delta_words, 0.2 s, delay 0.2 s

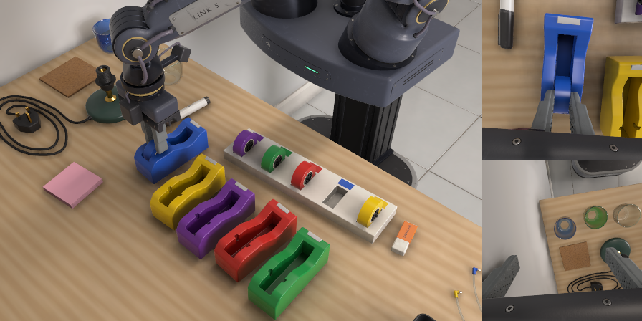R -318 435 1104, 0 100 0, 68 0 -74, 110. L -175 675 688, 0 100 0, 70 0 -72, 18. Camera 743, -3 73 69, 100 3 0

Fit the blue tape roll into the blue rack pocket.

R right 0 tipaway 0 L right 4 up 38 near 1 tipaway 0 close 18
